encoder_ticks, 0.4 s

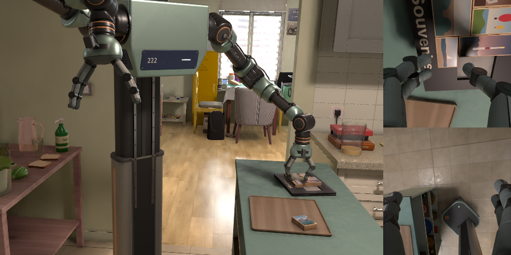R joints -1 114 135 -93 65 4, 418 -373 473, 31 -12 -94, -67 -73 -13, 126, tips 0 -75 146, 12 74 147, -12 74 147. L joints -24 52 82 55 -61 -133, 278 552 57, -1 1 -100, 58 81 0, 44, tips 0 31 145, 12 -30 147, -12 -30 147. Torso joints 921. Base. Camera 1240 -736 619, -78 58 -23, 59 80 3
2038,3345,3588,995,2789,2091,126,0,-75,146,12,74,147,-12,74,147,1772,2642,2979,2672,1352,536,44,0,31,145,12,-30,147,-12,-30,147,921,0,0,2048

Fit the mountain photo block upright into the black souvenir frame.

2039,3342,3588,994,2791,2091,126,0,-75,146,12,74,147,-12,74,147,1752,2646,3017,2646,1377,677,78,0,52,145,12,-50,147,-12,-50,147,921,0,0,2048
